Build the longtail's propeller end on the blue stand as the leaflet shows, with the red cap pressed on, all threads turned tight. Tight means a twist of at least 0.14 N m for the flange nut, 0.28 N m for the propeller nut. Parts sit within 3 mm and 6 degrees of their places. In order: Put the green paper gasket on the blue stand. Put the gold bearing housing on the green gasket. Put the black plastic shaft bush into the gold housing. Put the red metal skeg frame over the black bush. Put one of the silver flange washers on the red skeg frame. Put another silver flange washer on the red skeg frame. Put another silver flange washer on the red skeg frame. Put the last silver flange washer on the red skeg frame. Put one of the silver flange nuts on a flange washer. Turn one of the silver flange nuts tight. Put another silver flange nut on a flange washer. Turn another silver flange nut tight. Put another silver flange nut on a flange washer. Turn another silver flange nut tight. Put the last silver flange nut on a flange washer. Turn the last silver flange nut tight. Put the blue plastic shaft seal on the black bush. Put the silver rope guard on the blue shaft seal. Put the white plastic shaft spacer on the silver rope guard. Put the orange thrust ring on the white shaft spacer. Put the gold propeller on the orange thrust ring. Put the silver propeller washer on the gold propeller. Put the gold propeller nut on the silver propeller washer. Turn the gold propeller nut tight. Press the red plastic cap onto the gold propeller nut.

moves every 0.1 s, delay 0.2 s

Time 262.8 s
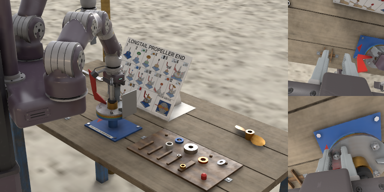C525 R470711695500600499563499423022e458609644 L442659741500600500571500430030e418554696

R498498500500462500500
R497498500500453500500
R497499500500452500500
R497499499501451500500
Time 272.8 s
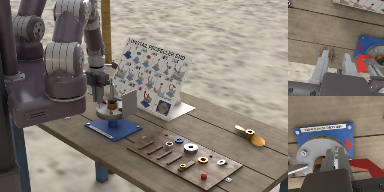C525 R454707680500600500423500564012e449594638 L442659741500600500571500430030e418555696

R500504498
R500505498
hold
R499502499
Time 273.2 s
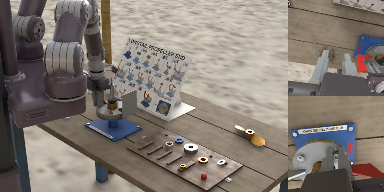C525 R454710680500600500423500564012e449596639 L442659741500600500571500430030e418554696

hold
hold
R498501500500524500500
R498501501500548500500
R498501501500559501500
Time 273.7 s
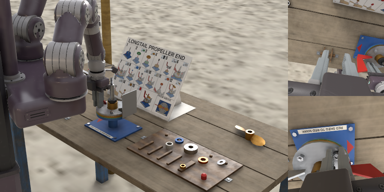C525 R454710680501600500440500580012e449596639 L442659741500600500571500430030e418555696

R498501502501560501500
R499501502500560501500
R500501502500560501500
R500501501501560501500
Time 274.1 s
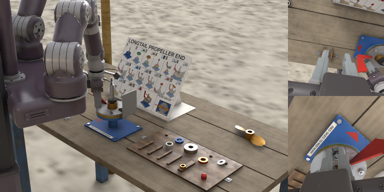C525 R454710681501600500512500599012e449596639 L442659741500600500571500430030e418555696

R501501501501556501500
R500501500500535501500
R500501499500509500510
R499500498500478500500
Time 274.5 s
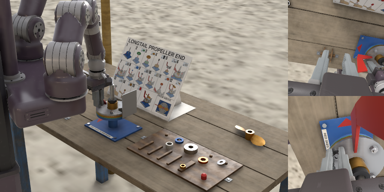C525 R454710682500600500575500566012e449597640 L442659741500600500571500430030e418555696

R498498498500454500500
R498498497501442500500
R499499495501440499500
R500499495500439499500
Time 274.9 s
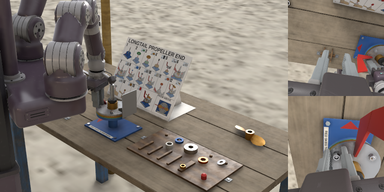C525 R454710682500600500530500596022e449597640 L442659741500600500571500430030e418555696

R500499496500439499500
R501499496500440500500
R501499496500444500500
R501499497500464500500
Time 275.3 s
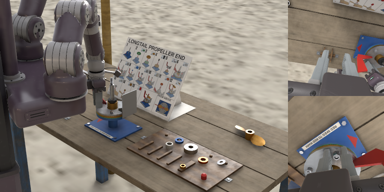C525 R454710680500600500436500577022e449596639 L442659741500600500571500430030e418555696

R500499499501490500478
R499499500501523500500
R498499501500548500500
R498499501500558500500
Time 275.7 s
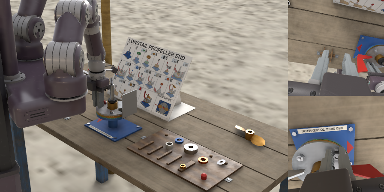C525 R454710680500600501430500572014e449596639 L442659741500600500571500430030e418554696

R498499502500560501500
R499499502500561501500
R500499502500561501500
R500499502500560501500
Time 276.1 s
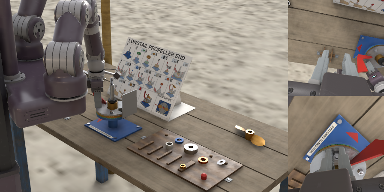C525 R454710681500600500511500599014e449596639 L442659741500600500571500430030e418554696

R501499501500556501500
R500499500500536500500
R500499499500509500510
R499499498500478500509
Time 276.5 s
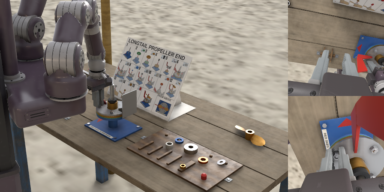C525 R454710682501600500576500565014e449597640 L442659741500600500571500430030e418555696

R498499497501453500500
R498500496501441500500
R499499496500439499500
R500499496500440499500
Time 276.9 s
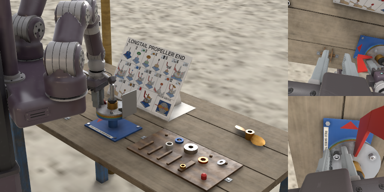C525 R454710681500600500529500596023e449596640 L442659741500600500571500430030e418554696

R500499496500440499500
R501499496501439499500
R501499496501443500500
R500499497500465500500
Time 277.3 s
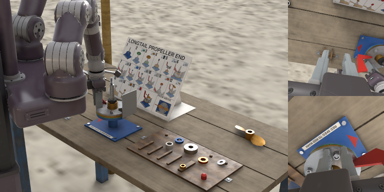C525 R454710680501600501444500583023e449596639 L442659741500600500571500430030e418555696

R500499499500491500478
R499499500500522500500
R498499501500547500500
R498500501500559500500
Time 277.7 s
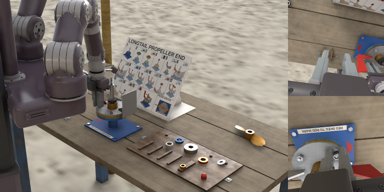C525 R454710680500600500430500572014e449596639 L442659741500600500571500430030e418555696

R499500502500561501500
R499499502500560501500
R500500502500560501500
R501500502500561501500
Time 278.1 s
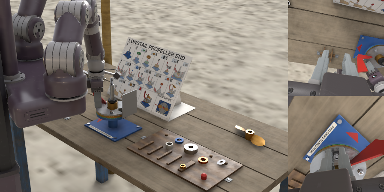C525 R454710681501600500510500599014e449596640 L442659741500600500571500430030e418555696

R501500501501557501500
R500500500501536500500
R500499499500509500510
R499499498500477500508
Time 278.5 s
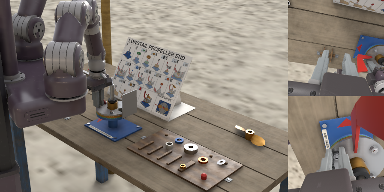C525 R454710682500600500576500565016e449597640 L442659741500600500571500430030e418555696

R498499497500453499500
R498499496500442499500
R499499496500440500500
R500499496501439500500
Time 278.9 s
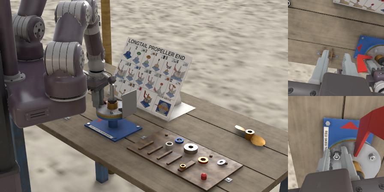C525 R454710681501600500530500595022e449596640 L442659741500600500571500430030e418554696

R500500496501439499500
R501499496501440499500
R501499496500444499500
R501499497500464500500
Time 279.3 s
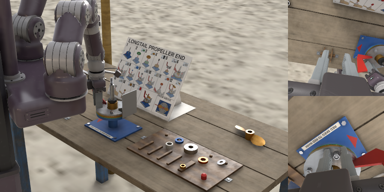C525 R454710680500600501444500583022e449596639 L442659741500600500571500430030e418555696

R500499499500490500478
R499499500500523500500
R498499501500547500500
R498499501500559501500
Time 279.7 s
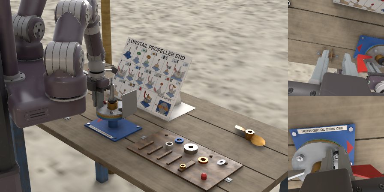C525 R454710680500600500438500578012e449596639 L442659741500600500571500430030e418555696

R499499502500561501500
R499499502500561501500
R500499502500560500500
R501499501500560500500
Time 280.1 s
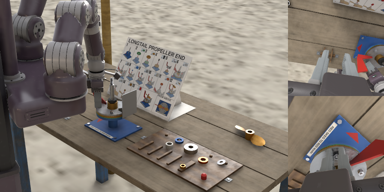C525 R454710681500600500522500598012e449596640 L442659741500600500571500430030e418555696

R501499501501556500500
R500499500501536500500
hold
hold
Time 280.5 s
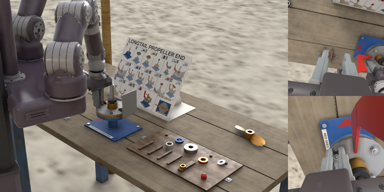C525 R454710682501600500575500566012e449597640 L442659741500600500571500430030e418554696

R499499499500500500500
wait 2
R499499498500475500510
R498498497500450500500
R498498496500440500500
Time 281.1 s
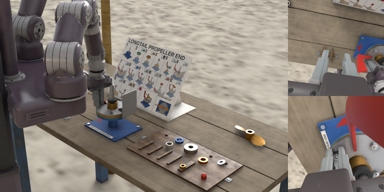C525 R454710682501600500574500567017e449597640 L442659741500600500571500430030e418554696

R499499496500440500500
R500499496501440499500
R501499496501440499500
R501499496500440499500
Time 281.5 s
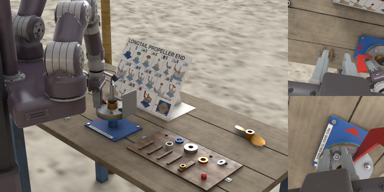C525 R454710681500600500496500600022e449596640 L442659741500600500571500430030e418555696

R501499496500444500500
R500499497500464500500
R500499498500490500478
R499500499500522500500e499504498 Le500501502
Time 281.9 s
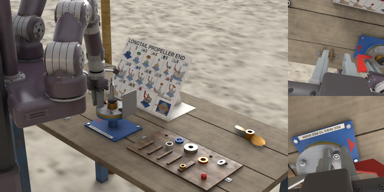C525 R454710680500600500422500563022e450595639 L442659741500600500571500430030e418555696

R498500501500547500500
R498500502500559500500
R499500502500561501500
R500500502501561501500
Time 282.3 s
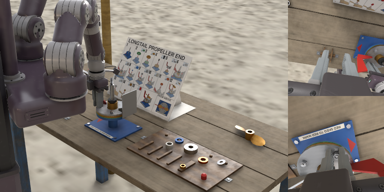C525 R454710680501600500455500590013e449596639 L442659741500600500571500430030e418554696

R500500502501561501500
R501500502500561500500
R501500501500557500500
R501500500500536500500
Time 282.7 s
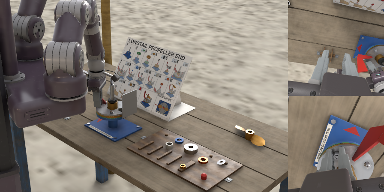C525 R454710682500600500552500586013e449597639 L442659741500600500571500430030e418554696

R500500499501510501510
R499500498501478500509
R498499497500453499500
R498498496500441499500
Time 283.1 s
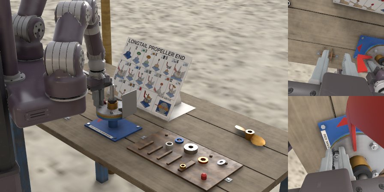C525 R454710682500600500573500569023e449597639 L442659741500600500571500430030e418554696

R499499496500439500500
R500500496500440500500
R500499496500440499500
R501499496501439499500
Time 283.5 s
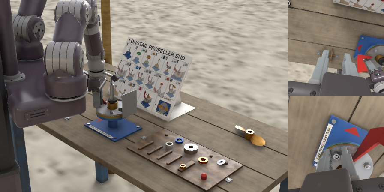C525 R454710681500600500485500599022e449596639 L442659741500600500571500430030e418554696

R501499496501443500500
R501499498500464500500
R500499499500491500478
R499499500500523500500
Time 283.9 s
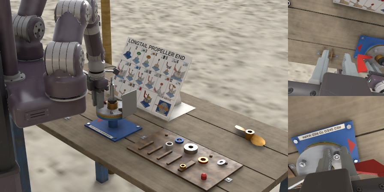C525 R454710680500600500422500563022e450596639 L442659741500600500571500430030e418554696

R498499501500548500500
R498499501500558500500
R499499502501560500500
R499499502500561501500
